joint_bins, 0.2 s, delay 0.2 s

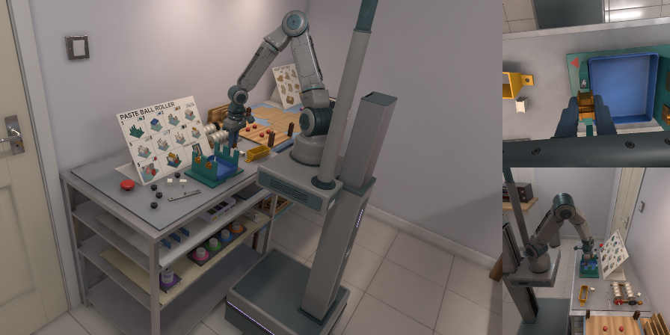R joints 29 32 49 136 -49 31 -120, 397 79 147, 0 0 -100, 0 100 0, 19. Torso joints 595. Base. Camera -427 1211 804, 47 -74 -48, -80 -58 12

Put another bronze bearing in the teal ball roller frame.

128 128 128 128 128 128 128 1 128 128 128 128
